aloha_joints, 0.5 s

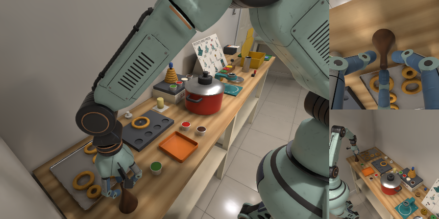R joints -42 38 94 -4 45 3, 399 364 106, 0 0 -100, 74 67 0, 28, tips 0 -22 147, 19 11 146, -19 11 146. Torso joints 314. Base. Camera 114 500 545, 53 -64 -55, -79 -61 -5
[-0.731, 0.665, 1.633, -0.074, 0.781, 0.047, 0.20, 0.000, -0.022, 0.147, 0.019, 0.011, 0.146, -0.019, 0.011, 0.146, 0.314, 0.000, 0.000, 0.000]

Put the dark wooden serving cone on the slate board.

[-0.729, 0.686, 1.636, -0.076, 0.755, 0.048, 0.16, 0.000, -0.016, 0.146, 0.015, 0.009, 0.146, -0.015, 0.009, 0.146, 0.314, 0.000, 0.000, 0.000]
